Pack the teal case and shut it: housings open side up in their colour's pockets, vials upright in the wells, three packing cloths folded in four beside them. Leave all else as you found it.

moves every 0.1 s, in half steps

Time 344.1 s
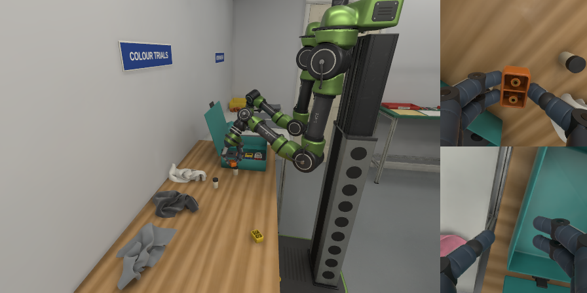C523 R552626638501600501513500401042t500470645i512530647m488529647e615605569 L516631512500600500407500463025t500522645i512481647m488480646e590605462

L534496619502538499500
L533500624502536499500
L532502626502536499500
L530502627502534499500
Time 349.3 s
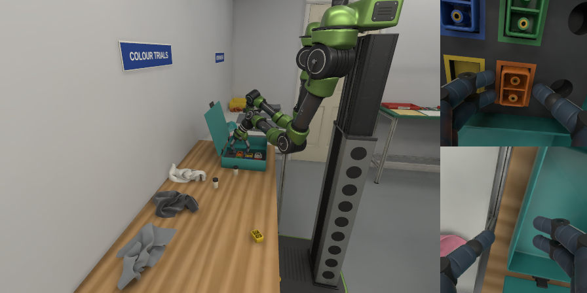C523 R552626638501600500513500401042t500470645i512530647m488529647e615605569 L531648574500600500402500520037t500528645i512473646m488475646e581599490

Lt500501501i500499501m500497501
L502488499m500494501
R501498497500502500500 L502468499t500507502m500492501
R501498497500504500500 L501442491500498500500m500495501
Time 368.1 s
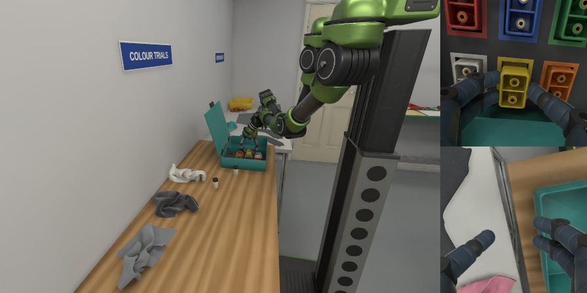C523 R581626639500600500470500405042t500470645i512530647m488529647e602602546 L545644571501600500402501522025t500521645i512479646m488479646e575575482

L501518497
L501514497
L501510497
hold
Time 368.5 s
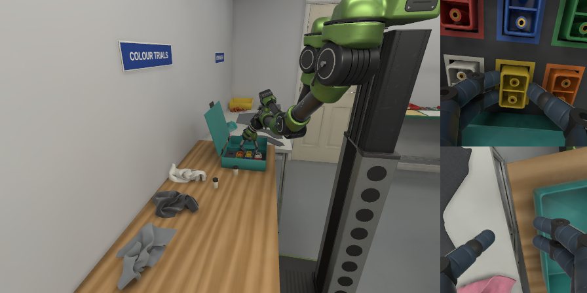C523 R581626639500600500470500405042t500470645i512530647m488529647e602602546 L545647571501600500402501522025t500521645i512479646m488479646e575574483

L501502496
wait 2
Lt500494498i500506498m500505498
Lt500501500i500501500m500501500
Lt500502500i500498500m500499500
Lt500503500i500497500m500497500
Li500497500
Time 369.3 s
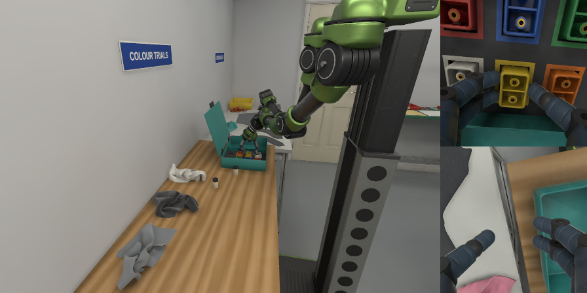C523 R581626639500600500470500405042t500470645i512530647m488529647e602602546 L545647571500600500402500522028t500523645i512478647m488478646e575574483

Lt500502500
Lt500502500i500498500
Li500498500
Lt500502500
Lt500502501
Lt500502501i500498501
Lt500502501
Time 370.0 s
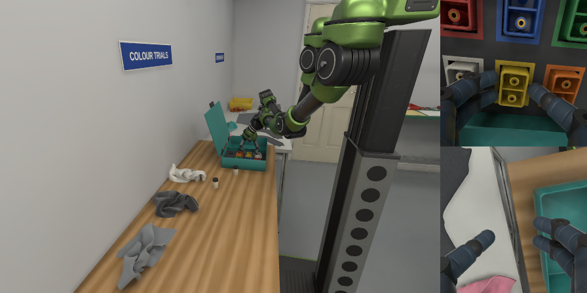C523 R581626639500600500470500405042t500470645i512530647m488529647e602602546 L545647571500600500402500522032t500525645i512475646m488476646e575574483

L501500497i500499500
Lt500502501
Ri500499500 L501496497
Rt500504499i500496499m500497499 L501478497503500501500i500501500
Rt500500501i500499500m500499500 L500454494505500503500t500502500i500501500
Rt500500501i500499500 L498424480509498503500
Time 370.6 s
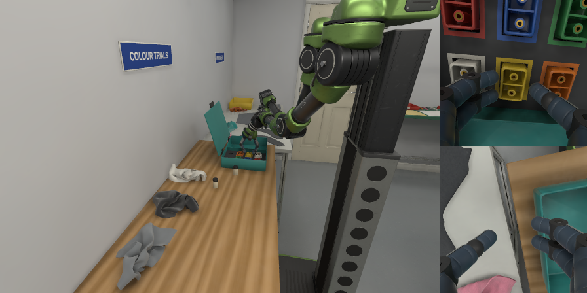C523 R581626639500600500470500405039t500472645i512528647m488527646e602602546 L545643571500600502402499522034t500527646i512475646m488476646e575576482

L493408458509494503500t500500499
L482424424507488502500
Rt500500499 L471450396503482501500t500499500
L463476377497478499500
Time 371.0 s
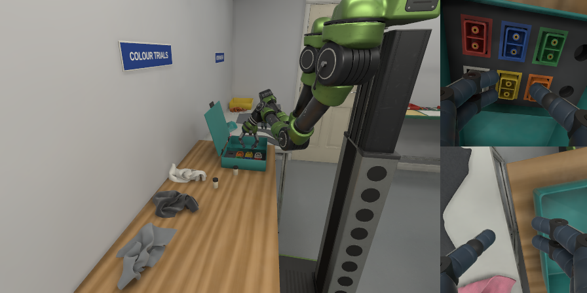C523 R581626639500600500470500405040t500471646i512528647m488528646e602602546 L541631558498600506401497515034t500526645i512475646m488476646e576586470

R501498497 L459486372496476499500
L461490370495474497500
R503498495 L460490368496474499500
R499500484500494500500 L460490368496476499500
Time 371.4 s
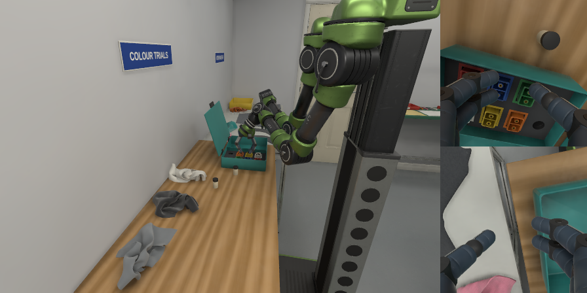C523 R581626639500600500470500405040t500471645i512528647m488528646e602602546 L534630537498600504400498500033t500526645i512475646m488476646e575595455

R492500467500488500500 L460490368496476499500
R474502437500482500500 L460490368495476497500
R457504411500480500500 L461490370495474497500
R445504394500478500500 L461490370495474497500
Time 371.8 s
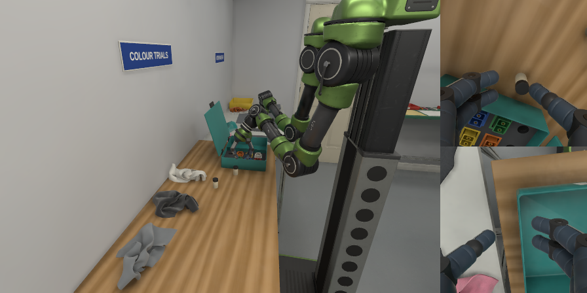C523 R576626628500600500480500402040t500471645i512528647m488528646e603603539 L527628515499600502401500486033t500526645i512475646m488476646e575600442

R441504389500478500500 L461490370497474499500
R441504389498480501500 L459490370497476499500
R441504389498480501500 L455490372496476499500
R441506389498480501500 L450492375496472499500
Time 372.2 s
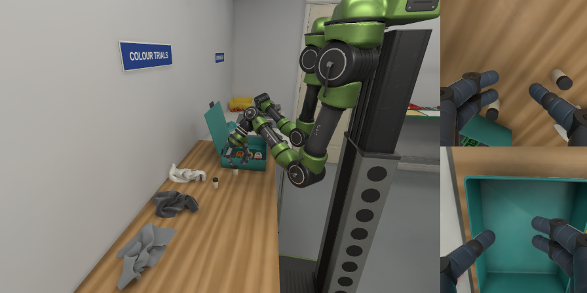C523 R565627609500600500492500400040t500471645i512528647m488528646e607605527 L519626493500600500404500471033t500526645i512475646m488476646e577603430

R441506387498480501500 L442496378497470499500
R441506389499482503500 L437498382498466501500
R443504386499484503500 L435500382498466501500
R445504385499488503500 L433500383498466501500
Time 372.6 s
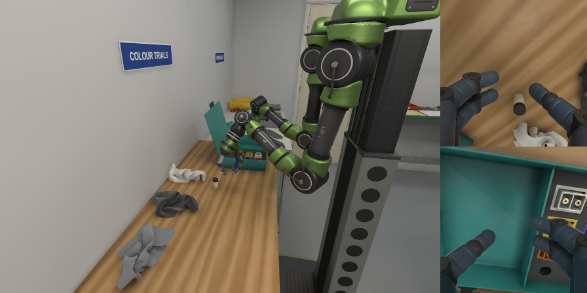C523 R555628590500600500502500400040t500471645i512528647m488528646e613605519 L508626473501600500412501453033t500526645i512475646m488476646e577604423

R446506385499494504500 L433500383498468501500
R447506387 L433498383499468503500
R447506387499500504500 L433498383499466503500
R447506387499500504500 L433498383499466503500
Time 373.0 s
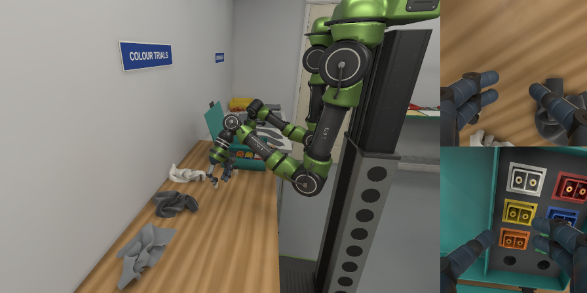C523 R545629571498600501504501400040t500471645i512528647m488528646e619605517 L497626453501600500423501437033t500526645i512475646m488476646e577604420

R446506385499500504500 L431498383498466501500
R446508385497500505500 L432498385498466501500
R446508385497500505500 L432500385498466501500
R447506387497500505500 L432500385499466503500
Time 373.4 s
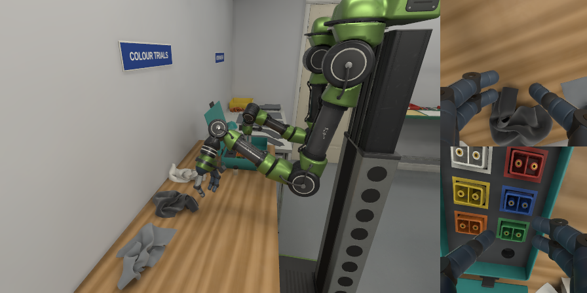C523 R536631552496600501504501400040t500471645i512528647m488528646e620605520 L485626433501600500437501423033t500526645i512475646m488476646e571604420

R447508387 L431500383499466503500
R448518391499502503500 L431498383498466501500
R452530396498504501500 L431498383498468501500
R461540418497506497500 L432498385498468501500
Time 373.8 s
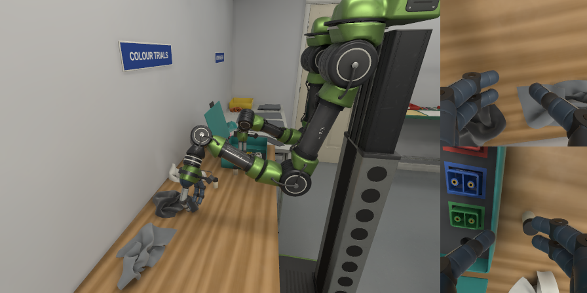C523 R527634533494600501503502400040t500471645i512528647m488528646e613605522 L473626413501600500453501412033t500526645i512475646m488476646e562602418

R473542441496506495500 L434498387499468503500
R486530469 L444498404499472503500
R496516487 L457496425499478503500
R501504497 L476496457
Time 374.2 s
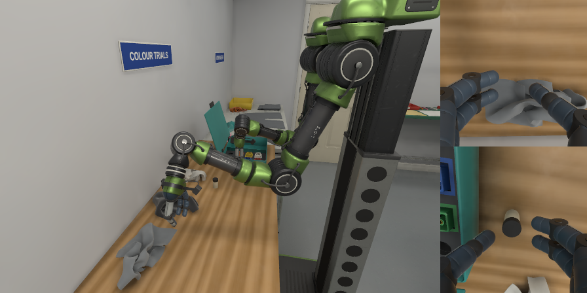C523 R524639527497600500501500400040t500471645i512528647m488528646e609605522 L464626399501600500467501406033t500526645i512475646m488476646e551599415

L491496480498494501500
hold
hold
hold
hold
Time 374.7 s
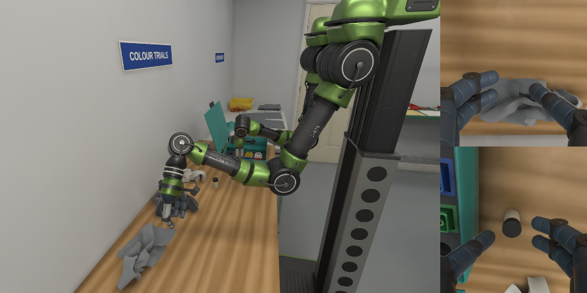C523 R524639528497600500501500400040t500471645i512528647m488528646e609605522 L462626396501600500469500405033t500526645i512475646m488476646e550598414

hold
R503500501 L503500503
R503500503
L501500504
hold
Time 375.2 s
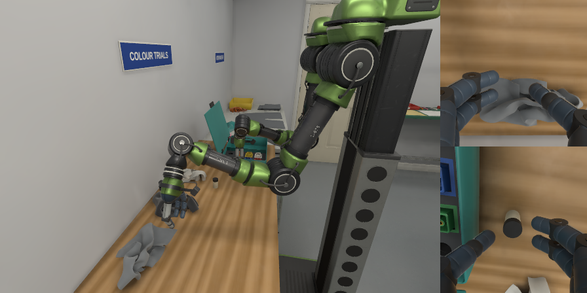C523 R524640528497600500501500400040t500471645i512528647m488528646e609605522 L462626396501600500469500405033t500526645i512475646m488476646e550598414

hold
L503498501
hold
R500500500
R498504501500502500500
R494510502499506498500
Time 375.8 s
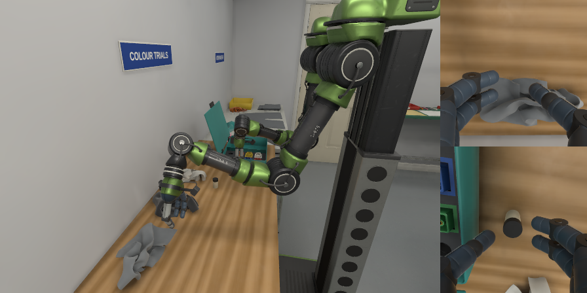C523 R524640528497600500500500400040t500471645i512528647m488528646e609605522 L462626396501600500469500405033t500526645i512475646m488476646e550598414

R491520505501508496500
R487528506500510494500
R489534506
R495534504
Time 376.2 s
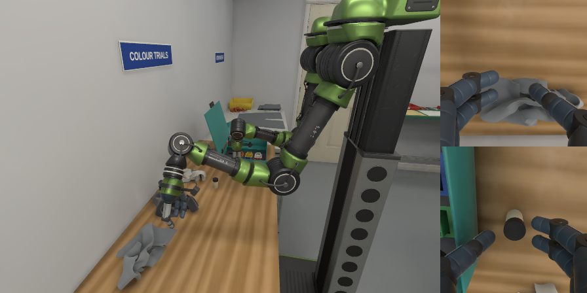C523 R522645529500600500496500400040t500471645i512528647m488528646e605605521 L462626396501600500469500405033t500526645i512475646m488476646e550598414

R498530501
R502524499
R502514499
hold
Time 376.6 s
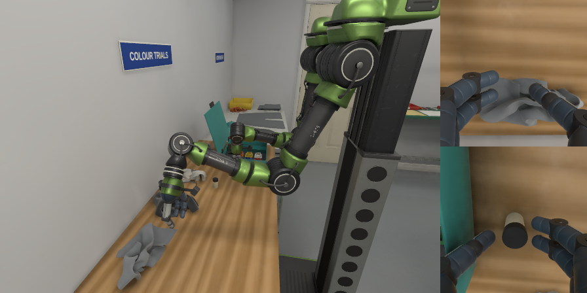C523 R521649529500600500495500400040t500471645i512528647m488528646e606605521 L462626396501600500469500405033t500526645i512475646m488476646e550598414

hold
hold
Rt500503500i500495500m500496500
Rt500504500m500495500
Ri500495500
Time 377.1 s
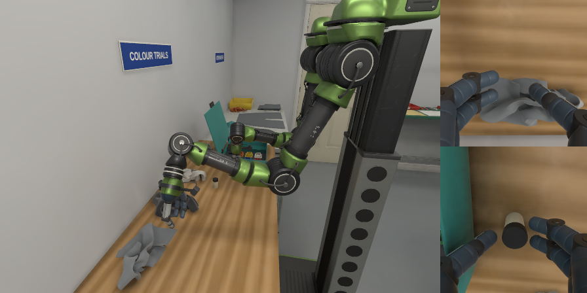C523 R521649529500600500495500400034t500473645i512524647m488524646e606605521 L462626396501600500469500405033t500526645i512475646m488476646e550598414

Rt500504500i500495500m500495500
Rt500504500i500495500m500495500
Rt500504500i500495500m500495500
Rt500504501i500495500m500495500
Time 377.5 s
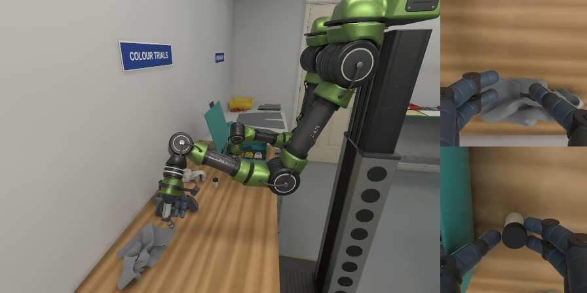C523 R521649529500600500495500400024t500478645i512519647m488519646e606605521 L462626396501600500469500405033t500526645i512475646m488476646e550598414

Rt500504501i500495500m500495500
Rt500504500i500494500m500495500
Rt500502499i500498499m500499499
Rt500505498i500497499m500497499
Rt500508497i500495498m500495498
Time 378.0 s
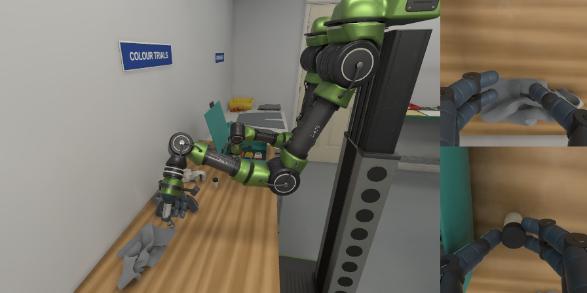C523 R521649529500600500495500400021t500479646i512517647m488517647e606605521 L462626396501600500469500405033t500526645i512475646m488476646e550598414

Rt500509497i500493498m500494498
Rt500509497i500492497m500493498
hold
hold
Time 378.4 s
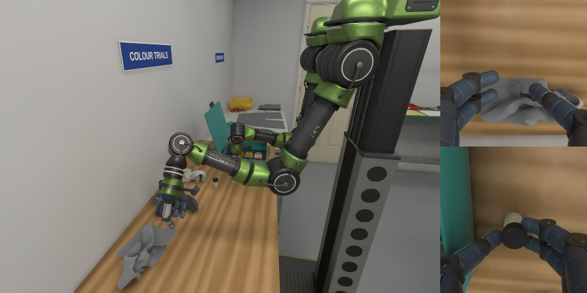C523 R521649529500600500495500400019t500480645i512517647m488517647e606605521 L462626396501600500469500405033t500526645i512475646m488476646e550598414

R503484501501500502500
R503466501499498504500
R502440506499492504500
R501422510501488502500
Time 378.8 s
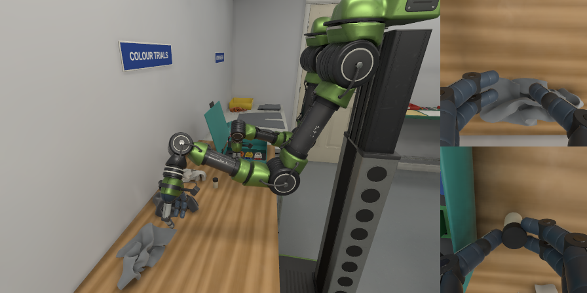C523 R521646529499600500496500400019t500480645i512516647m488517647e606605521 L462626396501600500469500405033t500526645i512475646m488476646e550598414

R501410516502482499500
R500412525501482497500
R498430545
R494454567499496498500
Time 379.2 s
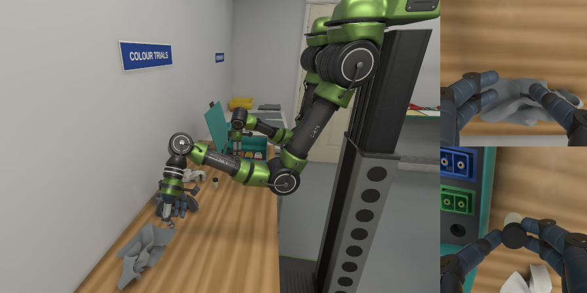C523 R521630533499600500506500400019t500480645i512516647m488517647e603605521 L462626396501600500469500405033t500526645i512475646m488476646e550598414

R493476584499502498500
R494490592499506498500
R495496596502508499500
R495500596502510499500
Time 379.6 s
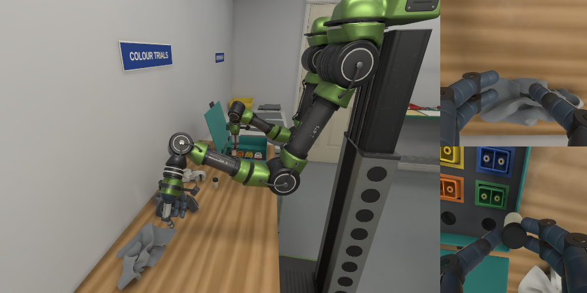C523 R520627548500600499504499400019t500480645i512516647m488517647e600604523 L462626397501600500469500405033t500526645i512475646m488476646e550598414

R494498594503510501500
R494498594503510501500
R494498594502510499500
R494504594500508500500
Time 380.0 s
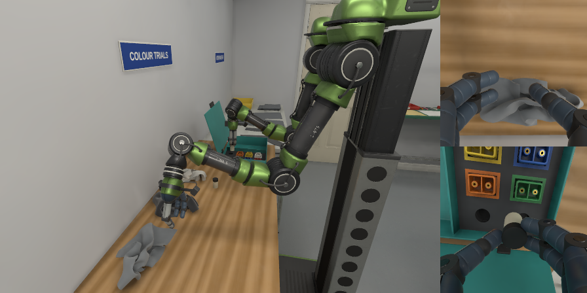C523 R518627564500600500498500400019t500480645i512516647m488517647e595604526 L462626396501600500469500405033t500526645i512475646m488476646e550598414

R495522583500506500500
R497542568
R499552542
R500550521
